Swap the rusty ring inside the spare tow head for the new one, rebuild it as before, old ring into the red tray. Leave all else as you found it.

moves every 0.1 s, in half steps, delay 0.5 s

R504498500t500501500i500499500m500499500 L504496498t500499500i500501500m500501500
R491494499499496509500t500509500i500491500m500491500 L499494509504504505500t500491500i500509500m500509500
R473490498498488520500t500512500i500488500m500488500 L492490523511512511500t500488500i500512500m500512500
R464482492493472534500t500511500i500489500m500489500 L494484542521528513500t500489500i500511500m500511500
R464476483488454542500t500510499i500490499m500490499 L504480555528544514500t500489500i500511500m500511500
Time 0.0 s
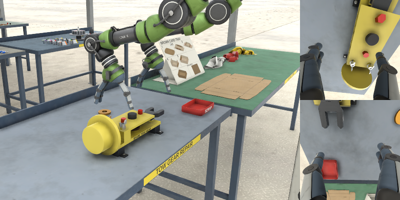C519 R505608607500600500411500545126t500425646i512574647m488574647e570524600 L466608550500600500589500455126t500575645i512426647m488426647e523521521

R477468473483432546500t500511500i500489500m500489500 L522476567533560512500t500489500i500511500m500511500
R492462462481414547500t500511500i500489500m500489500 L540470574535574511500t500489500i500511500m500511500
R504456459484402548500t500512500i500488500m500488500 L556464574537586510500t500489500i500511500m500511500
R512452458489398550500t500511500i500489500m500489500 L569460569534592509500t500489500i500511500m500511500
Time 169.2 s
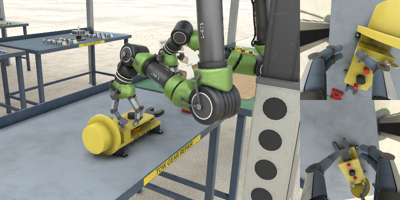C519 R518599577500600500566500425048t500467645i512532647m488532646e610571552 L480613516519598492410521538030t500522644i512474646m488475646e539572450

L548498463
L522500446t500498500
L492500442t500496499
L463502452t500495499
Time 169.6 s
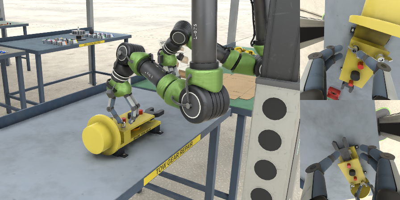C519 R517599577500600500566500425048t500467645i512532647m488532646e610571552 L480614524519598491410521538036t500528646i512474646m488475646e535573452

L444500475t500496499
L442502503
L452502532
L476502551t500504501
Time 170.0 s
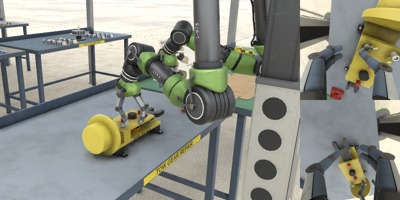C519 R518599578500600500566500425048t500467645i512532647m488532646e610571552 L487614520519598492410521539038t500530646i512474646m488475646e540571446

L506500559t500505501
L533500546t500505501
L555500524t500504501
L558498492
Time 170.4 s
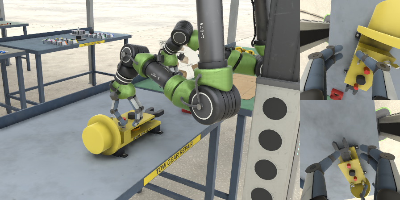C519 R518599577500600500566500425048t500467645i512532647m488532646e610571552 L480614516519598492410521538030t500522644i512474646m488475646e539572450

L548498463
L522500446t500498500
L492500442t500496499
L463502452t500495499
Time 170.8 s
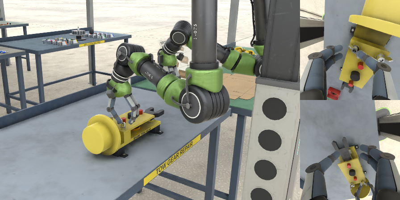C519 R517599577500600500566500425048t500467645i512532647m488532646e610571552 L480614524519598491410521538036t500528646i512474646m488475646e535573452

L444500475
L442502503t500498500
L452502532
L476502551t500504501
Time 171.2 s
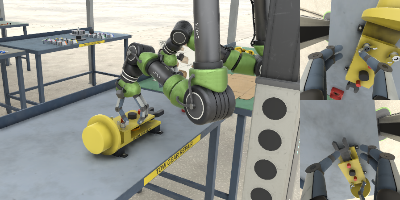C519 R518599578500600500566500425048t500467645i512532647m488532646e610571552 L487614519519598492410521539038t500530646i512474646m488475646e540571446

L506502559t500505501
L528500549t500505501
L537498529
L539498508
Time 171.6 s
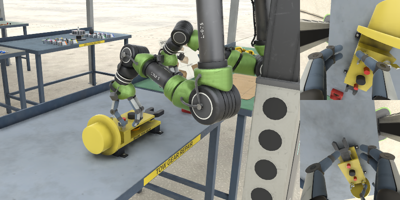C519 R518599577500600500566500425048t500467645i512532647m488532646e610571552 L480614516519598492410521538030t500522644i512474646m488475646e539572450

L535498494
L530500485
L526500481t500497499
L520500479t500495499
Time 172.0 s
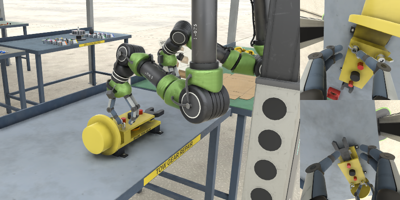C519 R517599577500600500566500425048t500467645i512532647m488532646e610571552 L480615524519598491410521538036t500528646i512474646m488475646e535573453

Lt500494499
Lt500492499
Lt500490498
Lt500489498
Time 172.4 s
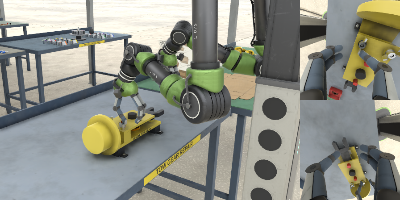C519 R517599577500600500566500425048t500467645i512532647m488532646e610571552 L486614523519598492410520538040t500532646i512474646m488475646e537572450

Lt500488498
Lt500487498
Lt500486497
Lt500486497
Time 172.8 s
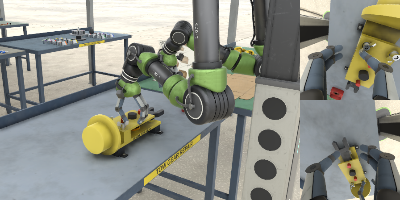C519 R517599578500600500566500425048t500467645i512532647m488532646e610571552 L487614522519598492410520538041t500533646i512474646m488475646e538572448

Lt500486497
Lt500486497
hold
Lt500487497
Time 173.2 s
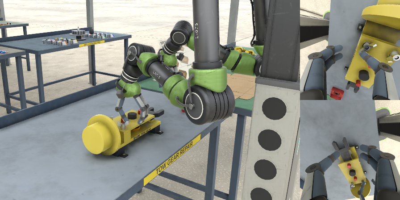C519 R517599578500600500566500425048t500467645i512532647m488532646e610571552 L487614522519598492410520539039t500531646i512474646m488475646e538572448

hold
Lt500489497
hold
L501500495t500491497
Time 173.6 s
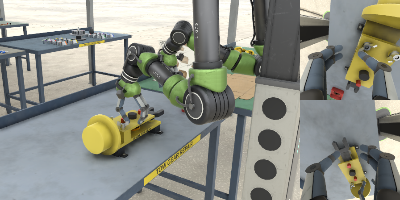C519 R517599578500600500566500425048t500467645i512532647m488532646e610571552 L487614522519598492410520539035t500527646i512474646m488475646e538572448

L489498502
L478494510
L471486514t500494498
L472474516t500498499
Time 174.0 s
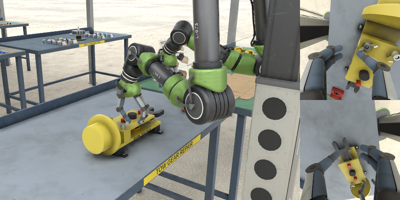C519 R518599578500600500566500425048t500467645i512532647m488532646e610571552 L487614522519598492410520539033t500525645i512474646m488475646e538572448

L479462512t500503501
L488450507t500508502
L492442498502494503500t500508502
L492436493502488508500
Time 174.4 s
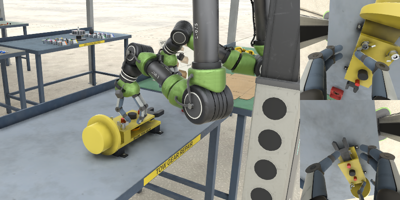C519 R518599577500600500566500425048t500467645i512532647m488532646e610571552 L485614523519598492410521538026t500518643i512474646m488475646e536572451

L488428486504480511500t500503501
L485422486503476514500
L485428486503478514500
L489444488503482510500
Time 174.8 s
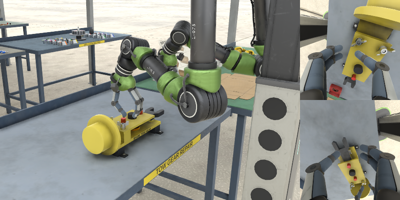C519 R517599577500600500566500425048t500467645i512532647m488532646e610571552 L482607525519598492410521538031t500523645i512474646m488475646e534573454

L493466492501490506500
hold
hold
hold
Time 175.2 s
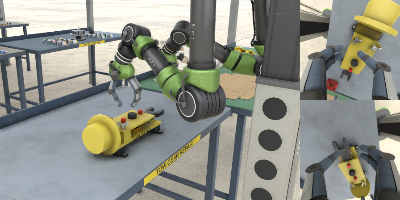C519 R518599577500600500566500425048t500467645i512532647m488532646e610571552 L479596523513599496405513528034t500526645i512474646m488475646e533573456

hold
hold
hold
hold
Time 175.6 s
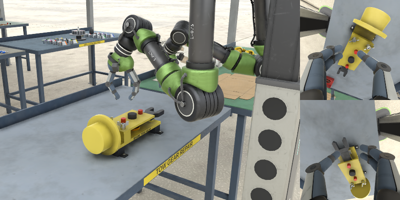C519 R518599577500600500566500425048t500467645i512532647m488532646e610571552 L478591522510599497403511523034t500526646i512474646m488475646e533573456

hold
hold
hold
hold
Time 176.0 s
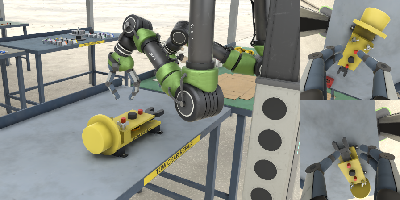C519 R518599577500600500566500425048t500467645i512532647m488532646e610571552 L478591522510599497403511523034t500526646i512474646m488475646e533573456

hold
hold
hold
hold
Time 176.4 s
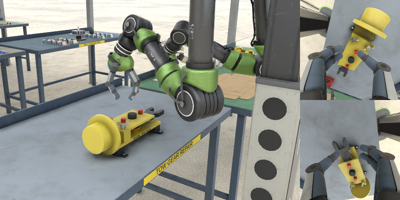C519 R518599577500600500566500425048t500467645i512532647m488532646e610571552 L478591522510599497403511524034t500526646i512474646m488475646e533573456

done
